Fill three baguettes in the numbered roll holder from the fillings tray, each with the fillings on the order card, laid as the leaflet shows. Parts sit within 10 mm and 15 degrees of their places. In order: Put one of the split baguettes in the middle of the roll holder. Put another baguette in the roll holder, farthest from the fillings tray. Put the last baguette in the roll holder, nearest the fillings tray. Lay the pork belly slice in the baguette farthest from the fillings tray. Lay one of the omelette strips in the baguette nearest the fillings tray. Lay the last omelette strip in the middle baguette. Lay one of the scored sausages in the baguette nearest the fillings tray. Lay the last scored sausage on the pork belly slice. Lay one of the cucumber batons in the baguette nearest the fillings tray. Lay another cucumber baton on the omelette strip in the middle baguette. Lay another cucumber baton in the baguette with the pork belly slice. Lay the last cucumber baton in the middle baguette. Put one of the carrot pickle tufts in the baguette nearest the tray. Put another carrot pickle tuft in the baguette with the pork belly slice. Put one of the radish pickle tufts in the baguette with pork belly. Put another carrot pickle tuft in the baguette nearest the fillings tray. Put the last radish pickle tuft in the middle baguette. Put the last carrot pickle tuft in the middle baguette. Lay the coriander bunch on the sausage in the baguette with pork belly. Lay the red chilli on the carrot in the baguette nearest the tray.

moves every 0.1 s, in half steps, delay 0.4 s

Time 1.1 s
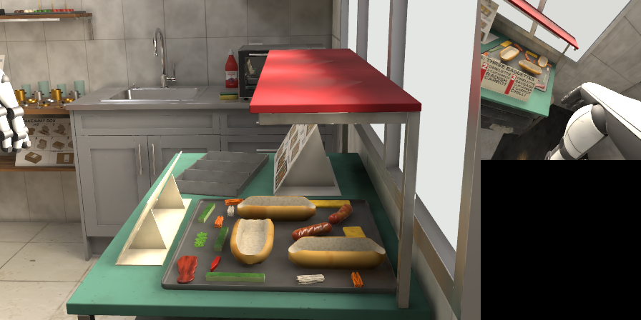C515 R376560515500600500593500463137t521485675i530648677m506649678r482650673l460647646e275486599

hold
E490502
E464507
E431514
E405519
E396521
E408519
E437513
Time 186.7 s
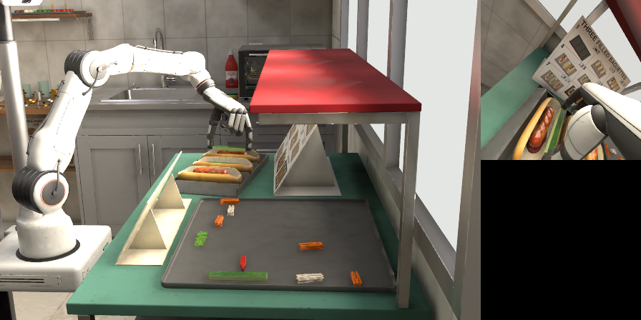C515 R487617712495598483596501473078t521498677i521631679m509564590r486560580l469560572e391542649

Rt500498500i500501500
Rt500498500i500502500
Rt500498500
Ri500504500m500499502r500500502l500499502
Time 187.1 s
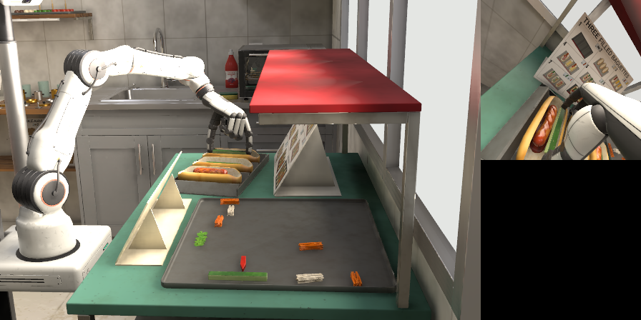C515 R487619712495598483596500473080t521497677i521633678m509564590r486560580l469560572e391542649

Ri500504500m500499508r500499505
Rt500499500m500497511l501497507
Ri500502500m500498510r500498509l502496506
Rt500499500m500500507l501498507
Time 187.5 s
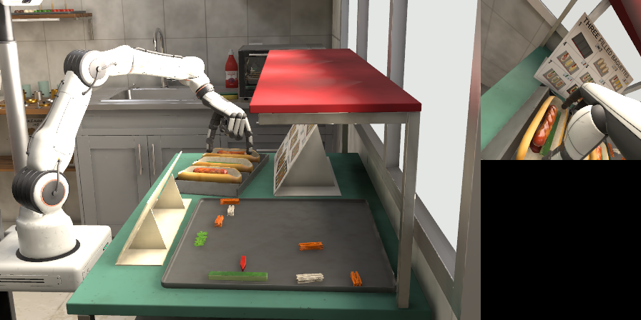C515 R487619712495598483596500473084t521494677i521635678m509564590r486560580l469560572e391542649

Rm500501504r499499506l501499505
Rm500501503
Rr500500503l500500503
R499496496m500500501r500500502
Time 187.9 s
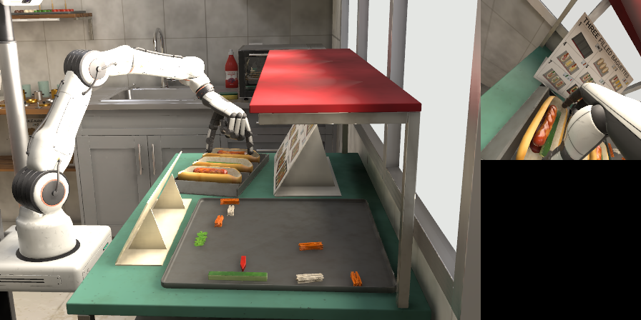C515 R487619712495599483596500473086t521493677i521639678m509561600r486558586l470556578e391542649

R498488492
R499476488t500497500i500503500
R500474473
R500478455500498502500
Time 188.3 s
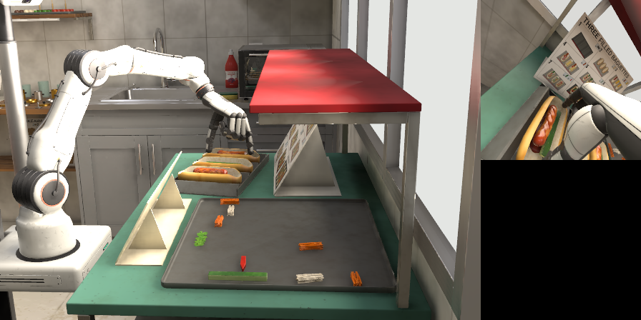C515 R487619712495598483596500473087t521493677i521640678m509562605r486557593l470555584e391542649

R499480431502498502500
R500482410502498500500
R502488399502498500500
R502492397500498500500
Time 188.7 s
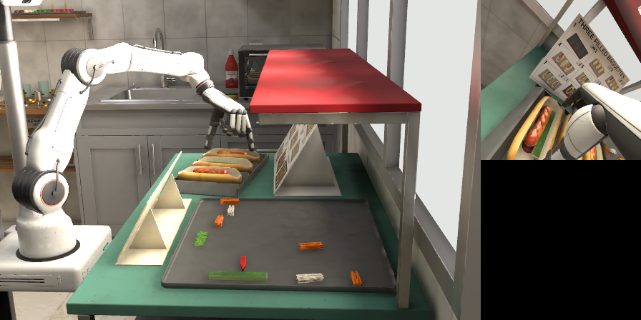C515 R488615708495598483596500473092t521490677i521642678m509562605r486557594l469555585e389540646

R501494393500498500500
R503496393500498500500
R502498391500498500500
R502498391500498500500
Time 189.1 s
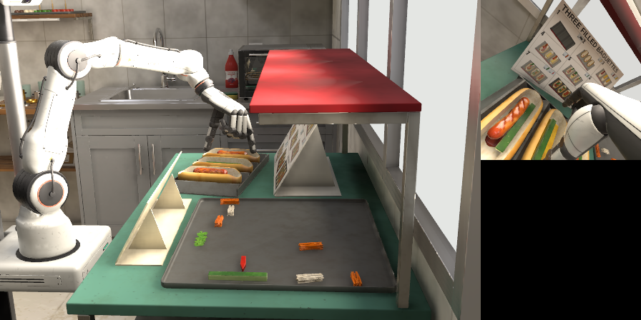C515 R488612685495599485597501475092t521490677i521643678m509562605r486557594l469555585e381533631

R501500393500498498500
R501500393500498498500
R502502391
R502502391500498500500
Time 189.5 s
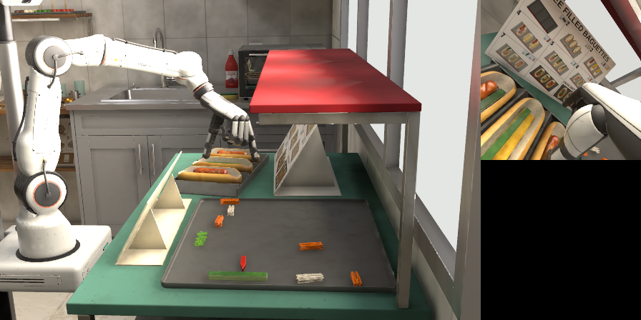C515 R489612662495599486597502478092t521490677i521643678m509562605r486557594l469555585e372530620

R501504393
R502502391500498498500
R503502395
R501504395500500498500
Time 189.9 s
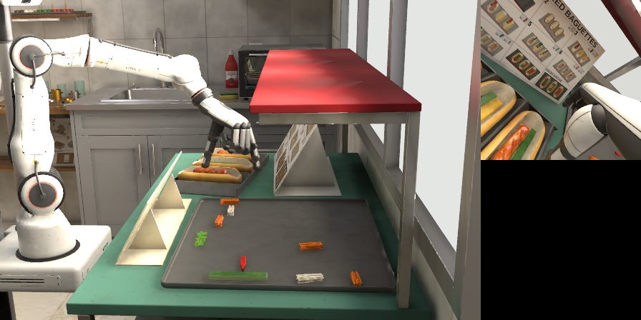C515 R490613639496599487598502480092t521490677i521643678m509562605r486557594l469555585e363529614

R501506393
R503504393500498498500
R503504395
R503506393500498500500
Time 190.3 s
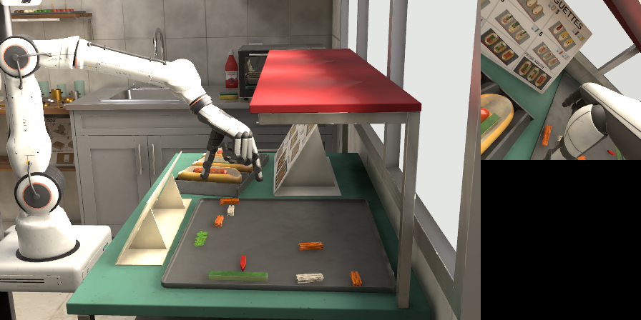C515 R490614618496599488598501481091t521490677i521643678m509562605r486557594l469555585e359529613

R503506393
R501504393498498498500
R501504393
R503506393500500498500t500501500i500498500
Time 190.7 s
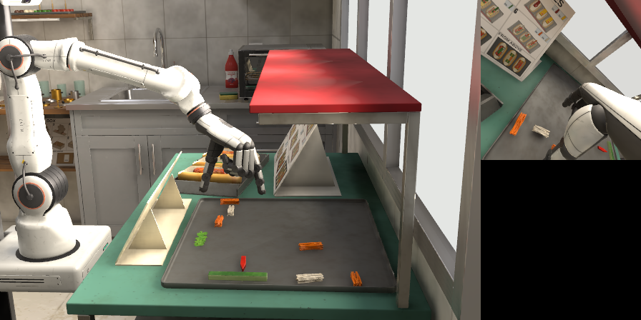C515 R491616592497599490599501483091t521490677i521643678m509562605r486557594l469555585e360529614

R503506393500498500500i500497501
R501506393t500505501i500493501m500500497r500500497l501500497
R501506393500498498500t500501500i501500500m500499500r500500501l501500500
R503504393t500502500i500498500m500500499r500500499l501500499
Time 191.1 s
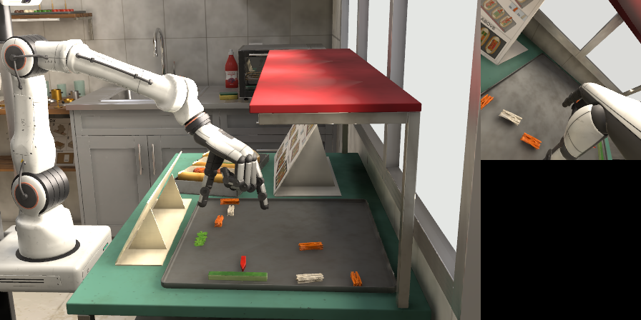C515 R492617568498599490599501484091t521490677i521642678m509562605r486557594l469555585e366529612

R503504393t500499499i500503499m500500502r500500502l500500501
R502506397500498498500t500501500i500498500m500500501r500501500
R501506395t500499500i500502500m500500501r500500501l500500501
R502504399i500502500
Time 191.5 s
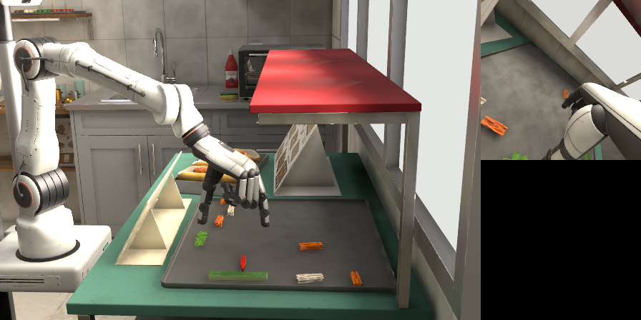C515 R493618547498600491599501486086t521493677i522638679m509562604r486557593l470555584e373530607

R502504409500498500500
R502504424t500497500i500503500
R500502447
R498500466
